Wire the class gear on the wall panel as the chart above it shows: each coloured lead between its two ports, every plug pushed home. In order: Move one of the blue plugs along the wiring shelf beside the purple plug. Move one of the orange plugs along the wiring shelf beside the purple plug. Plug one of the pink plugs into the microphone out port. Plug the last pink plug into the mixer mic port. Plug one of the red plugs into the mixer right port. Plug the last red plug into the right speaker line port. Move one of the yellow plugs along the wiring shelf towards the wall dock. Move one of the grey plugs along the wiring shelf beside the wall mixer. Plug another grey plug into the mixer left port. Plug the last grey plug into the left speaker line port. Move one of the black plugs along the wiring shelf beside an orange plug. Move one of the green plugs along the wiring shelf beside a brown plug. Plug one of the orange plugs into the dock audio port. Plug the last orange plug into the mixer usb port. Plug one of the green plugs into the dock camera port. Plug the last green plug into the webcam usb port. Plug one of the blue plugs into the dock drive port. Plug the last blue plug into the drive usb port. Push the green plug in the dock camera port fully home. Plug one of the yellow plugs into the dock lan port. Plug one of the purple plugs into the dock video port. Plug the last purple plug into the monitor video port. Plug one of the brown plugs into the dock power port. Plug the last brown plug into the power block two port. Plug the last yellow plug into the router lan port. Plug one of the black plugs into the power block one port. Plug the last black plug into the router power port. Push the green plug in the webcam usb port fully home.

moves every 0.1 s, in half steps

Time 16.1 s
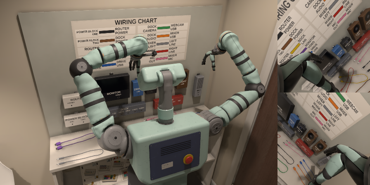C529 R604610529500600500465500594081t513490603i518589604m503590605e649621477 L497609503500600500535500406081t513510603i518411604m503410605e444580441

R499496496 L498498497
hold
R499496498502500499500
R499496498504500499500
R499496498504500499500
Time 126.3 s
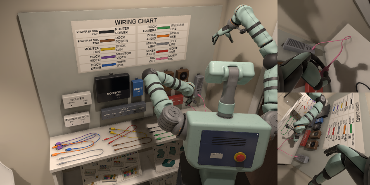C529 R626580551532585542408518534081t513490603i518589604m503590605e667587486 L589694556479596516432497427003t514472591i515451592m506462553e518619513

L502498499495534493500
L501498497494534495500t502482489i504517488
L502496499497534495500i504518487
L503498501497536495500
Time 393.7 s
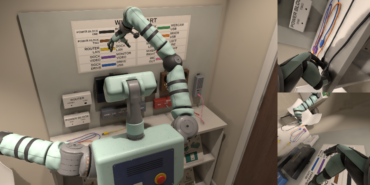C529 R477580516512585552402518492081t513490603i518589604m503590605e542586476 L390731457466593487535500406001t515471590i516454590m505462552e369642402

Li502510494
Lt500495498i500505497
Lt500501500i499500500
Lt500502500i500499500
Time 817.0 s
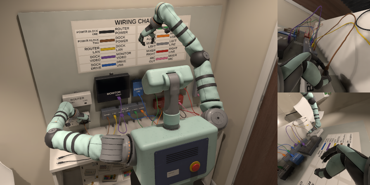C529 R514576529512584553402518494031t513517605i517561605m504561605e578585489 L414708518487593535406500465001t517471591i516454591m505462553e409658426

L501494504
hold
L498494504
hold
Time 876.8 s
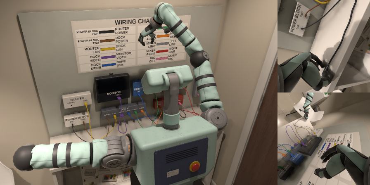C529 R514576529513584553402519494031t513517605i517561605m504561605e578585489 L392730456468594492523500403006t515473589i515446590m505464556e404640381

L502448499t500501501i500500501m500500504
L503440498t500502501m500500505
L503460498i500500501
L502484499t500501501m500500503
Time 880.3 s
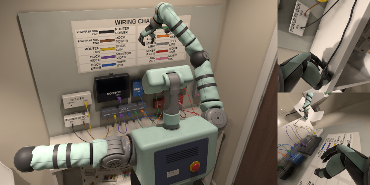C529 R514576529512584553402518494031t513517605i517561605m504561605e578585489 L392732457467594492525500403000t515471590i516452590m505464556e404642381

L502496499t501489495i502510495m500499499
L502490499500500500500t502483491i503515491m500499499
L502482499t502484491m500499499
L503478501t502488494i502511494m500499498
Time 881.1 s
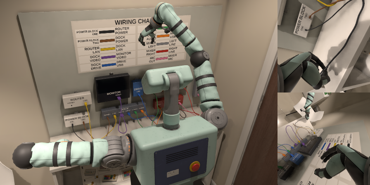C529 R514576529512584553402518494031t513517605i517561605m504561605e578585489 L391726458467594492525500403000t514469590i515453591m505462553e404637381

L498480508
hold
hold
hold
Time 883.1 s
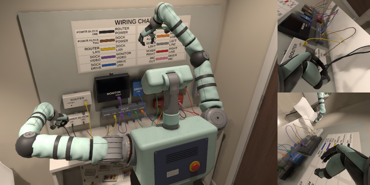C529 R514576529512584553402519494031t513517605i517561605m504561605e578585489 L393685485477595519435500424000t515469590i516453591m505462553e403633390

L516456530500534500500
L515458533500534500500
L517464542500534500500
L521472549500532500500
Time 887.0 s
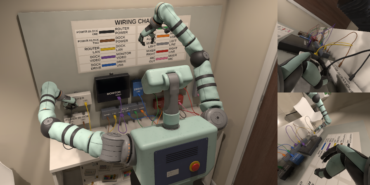C529 R514576529512584553402519494031t513517605i517561605m504561605e578585489 L400674511490596528406500465000t516470590i518453591m505462553e408643427

L501494502
L502494503
L502496503t501492497i500509494
L501496502t501490495i500511492
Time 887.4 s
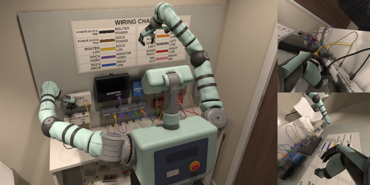C529 R514576529512584553402519494031t513517605i517561605m504561605e578585489 L400674512490596528406500465000t516470590i518453591m505462553e408643428

Lt501488494i500513491
Lt501487493i500514489
Lt502485492i501516488
Lt503484491i503517487
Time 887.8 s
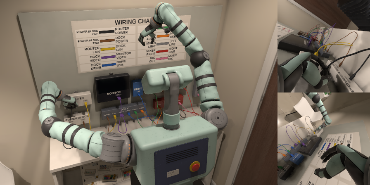C529 R514576529512584553402519494031t513517605i517561605m504561605e578585489 L400674512490596528406500465000t515469590i517453591m505462553e408643428

Lt503486493i503515489
L502494503t502489495i502512491
L502490503t502492497i502511493
L502488503t501493497i502510493
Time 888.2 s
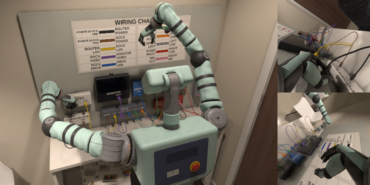C529 R514576529512584553402519494031t513517605i517561605m504561605e578585489 L400674512490596528406500465000t517469590i516453592m505462553e408643428

L505490504t501494498i502509494
Lt500495498
Lt499495498i499508494
L503494501i498507495
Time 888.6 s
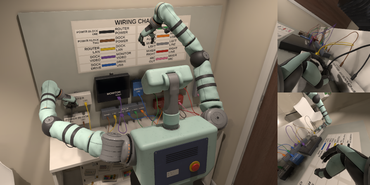C529 R514576529512584553402519494031t513517605i517561605m504561605e578585489 L400673512490596528406500465000t517470591i518453591m505462553e408643429

Lt499495498
L503496501
Li501507496
hold
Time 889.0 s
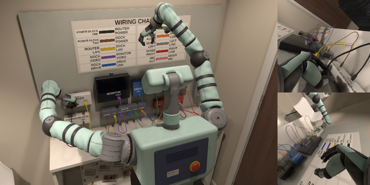C529 R514576529512584553402519494031t513517605i517561605m504561605e578585489 L400673512490596528406500465001t517470591i515453591m505462553e408643429

hold
hold
Lt499493497i502509494
L500496500t499487493i503514490m500500501
Lt500483490i504517487
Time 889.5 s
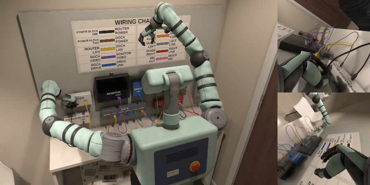C529 R514576529512584553402519494031t513517605i517561605m504561605e578585489 L400673512490596528406500465000t517470591i516453591m505462553e409643429

hold
L503494501t500482490
Lm500500499
L501494502i504518486
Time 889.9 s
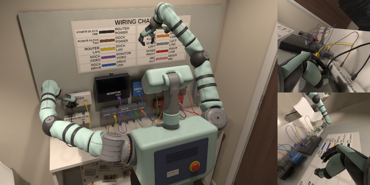C529 R514576529512584553402519494031t513517605i517561605m504561605e578585489 L400673513490596528406500465000t517470591i516452591m505462553e409642429

L498494501
L498496501
L499500503
hold
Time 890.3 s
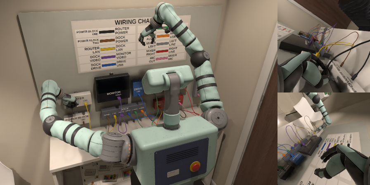C529 R514576529512584553402518494031t513517605i517561605m504561605e578585489 L400673513490596528406500465000t518470591i516452591m505462553e409643429

L501496502
L502494503
L499494503
hold
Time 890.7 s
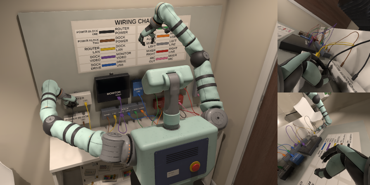C529 R514576529512584553402519494031t513517605i517561605m504561605e578585489 L401673513490596528406500465000t518469591i516452591m505462553e409642430

hold
hold
L497498502
Lt498483490
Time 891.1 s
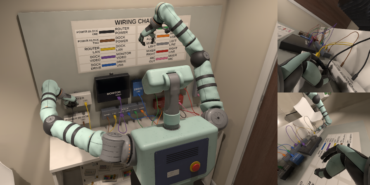C529 R514576529512584553402518494031t513517605i517561605m504561605e578585489 L400673513490596528406500465000t518469591i516452591m505462553e409642430

hold
hold
hold
hold
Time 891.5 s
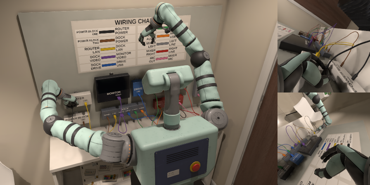C529 R514576529512584553402518494031t513517605i517561605m504561605e577585489 L400673513490596528406500465000t518469591i516452591m505462553e409643430

Lt498481488i504520484
L497498502t498481487
L495498503i504520483
L493498505
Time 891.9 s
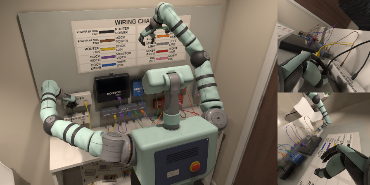C529 R514576529512584553402518494031t513517605i517561605m504561605e577585489 L400673513490596528406500465000t517469591i516452591m505462553e409643430

L493498507
L494498509
L494498509
L494498509
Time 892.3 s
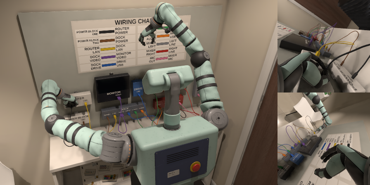C529 R514576529512584553402518494031t513517605i517561605m504561605e577585489 L399673514490596528406500465000t516469591i516452591m505462553e410642432

L493496507t502480485i504520485
L492498510
L492498510
L493498507
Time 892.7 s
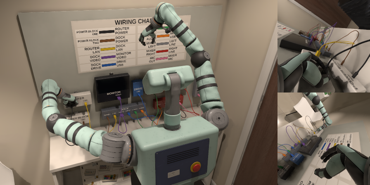C529 R515576528512584553402518494031t513517605i517561605m504561605e577585489 L399673515490596528406500466000t519468590i516451592m505462553e411642433

hold
hold
L498498501t500483489i504519486
L501498497500500500500t499492496i501510495
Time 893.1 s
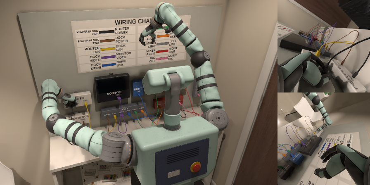C529 R515576529512584553402518494031t513517605i517561605m504561605e577585489 L399673515490595528406500466000t519468590i515451592m505462553e411642433

L502498496t500501500i501500500
L502496496i500499500
L503486493t500502500i500498500
L503474491t500502500i500498500
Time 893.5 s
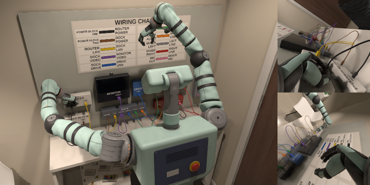C529 R514576529512584553402519494031t513517605i517561605m504561605e578585489 L399672514490595528406500466001t519469590i515450593m505462553e410642431

L505462482500498500500t500504500i500496500
L506454469503494501500t498509501i499491499m500501504
L504446449508488504500t496514501i498487499m500500505
L501440431512484506500t496513501i498488499m500500505
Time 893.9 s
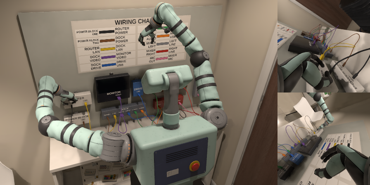C529 R514576529512584553402518494031t513517605i517561605m504561605e578585489 L399663508487594530408499461013t517477591i514442592m505463556e406638422

L497438422513482505500t497510501m500500505
L494436421512482504500t498505500m500500504
L492434425512486504500m500501504
L487430429509488503500
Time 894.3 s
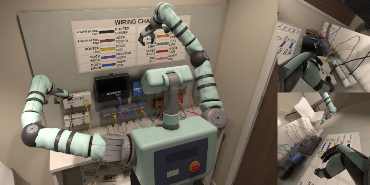C529 R514576529512584553402519494031t513517605i517561605m504561605e578585489 L397649491478590537414500449026t514487591i513434592m505463561e403630399

L484430431508490504500
L482430435508492504500
L484436441505494504500
L488446450504494502500
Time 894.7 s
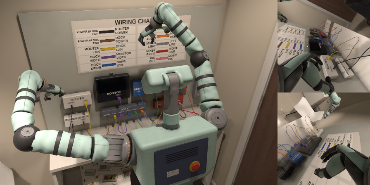C529 R514576529512584553402519494031t513517605i517561605m504561605e578585489 L393636479473587540417500444026t514487591i513434592m505464562e407622385

L495470472
hold
L503496501
hold
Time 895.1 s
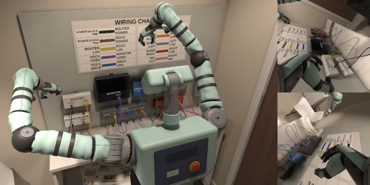C529 R514576529512584553402519494031t513517605i517561605m504561605e578585489 L391631474472587541418500442026t514487591i513434592m505464562e408620383

L507496500t500497500i500503500
L529496507500502500500t500491500i501508500
L556496517500504500500t501490500
L581496527497506499500t500495498i501505498m500500499
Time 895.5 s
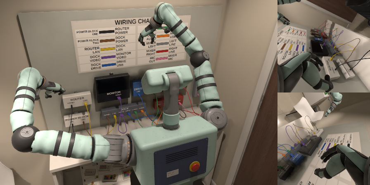C529 R514576529512584553402519494031t513517605i517561605m504561605e578585489 L397631476472587541418500443016t514481591i514440592m505464562e408620383

L596496534497508499500t500504500i500502500m500500501
L601496537498510497500t500501500i500505501
L603496536498510497500i500504501m500500501
L603496536498508497500t500497500
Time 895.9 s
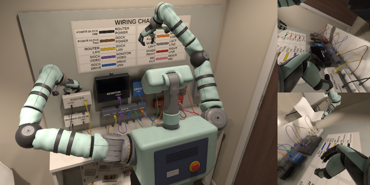C529 R514576529513584553402519494031t513517605i517561605m504561605e578585489 L416631483475588540415500448015t514481591i514444592m505464563e405624392

L603496536499508498500t500495500e495512567
L605496537499510498500t500497499i500504499m500500499e499508573
L604496538498510497500t501490496i502511495m500500498e504504577
L600500540498508497500t500498500i500501500m500499500e511502583
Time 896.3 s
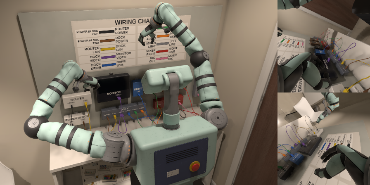C529 R514576529513584553402519494031t513517605i517561605m504561605e578585489 L441631493479589540411500454007t514475590i515449591m505464562e405625408

L600506543499508498500t501495498i501503498m500500499
L598510547500506500500t500503502i499494503m500500501
L596512551500504500500t500502501
L596514551502504499500i499496502
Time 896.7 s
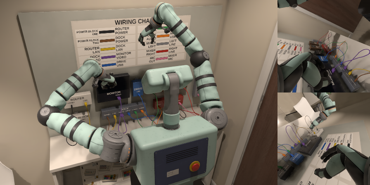C529 R514576529513584553402519494031t513517605i517561605m504561605e578585489 L460633502481590539409499458004t515473589i515449591m505464562e410625427

L594516552502504499500
L592516553502504499500
L592516553502504499500
L592516553502504499500
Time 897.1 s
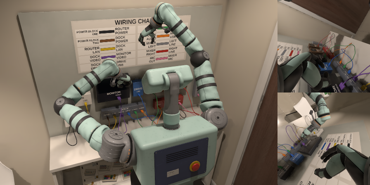C529 R514576529512584553402519494031t513517605i517561605m504561605e578585489 L483637515482590540408499461007t514475590i515446592m505464562e421626445

L591518554502504499500
L591518554502504499500
L591518554
L589520555502504499500
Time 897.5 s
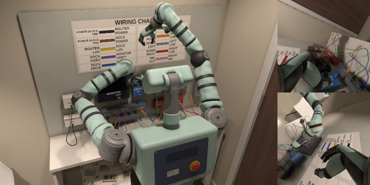C529 R514576529512584553402519494031t513517605i517561605m504561605e578585489 L501641526484590540407499463007t514475590i515446592m505464562e436626460

L586526558
L576538562
L561552565
L551560567
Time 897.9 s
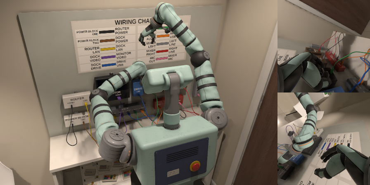C529 R515576529512584553402518494031t513517605i517561605m504561605e578585489 L521650541484590540406499465007t515475590i515446592m505464562e454631470

L542564568
L531562559
L519556545
L506548530
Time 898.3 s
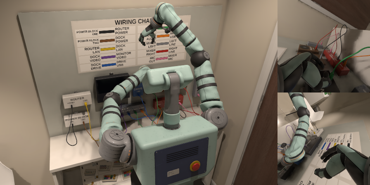C529 R515576529512584553402518494031t513517605i517561605m504561605e578585489 L528662553484590540406499465007t515475590i515446592m505464562e470638474

L494538516503500501500
L490530510
L493522505
L495516503
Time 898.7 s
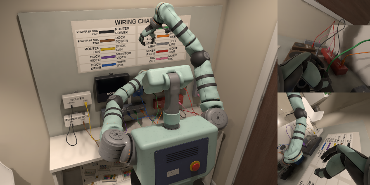C529 R514576529512584553402518494031t513517605i517561605m504561605e578585489 L528671557484590541406500465007t515475590i515446592m505464562e472642474

L496510501
L498504497
hold
hold
hold
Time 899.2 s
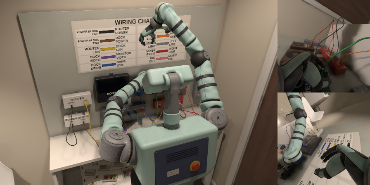C529 R515576529512584553402518494031t513517605i517561605m504561605e578585489 L528673558484590541406500465007t515475590i515446592m505464562e472643474

hold
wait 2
L497496495
hold
hold
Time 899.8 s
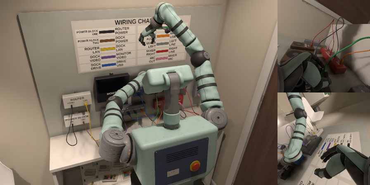C529 R514576529512584553402518494031t513517605i517561605m504561605e578585489 L528673558484590541406500465007t515475590i515446592m505464562e471643474

hold
L498496494t500495500i501505500
L499496491
Li500505500
L499496496t500497500i500505500
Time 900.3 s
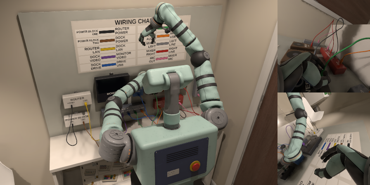C529 R515576529512584553402518494031t513517605i517561605m504561605e578585489 L527673557484590541406500465001t515471590i515451592m505464562e470643474

Li500506500
Lt500498500i500504499
Lt500499500i500499499
Lt501495497i502507496m500500499
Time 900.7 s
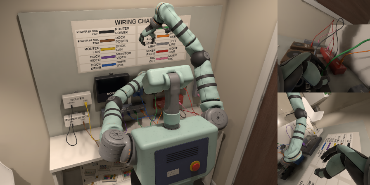C529 R515576529512584553402518494031t513517605i517561605m504561605e578585489 L528673557484590541406500465000t515469591i515454592m505464562e470643474

Lt502489493i503513492m500500497
L497498499t502484490i503517489
L494498502m500500497
L495496503m500500497
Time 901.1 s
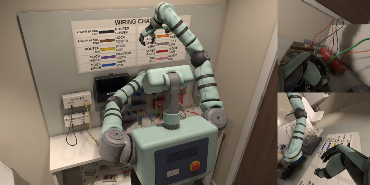C529 R515576529512584553402518494031t513517605i517561605m504561605e578585489 L527673557484590541406500465000t515468590i516456591m505464559e471643474

L493498505t502485491
L492498506m500500497
L492498506
L493498507
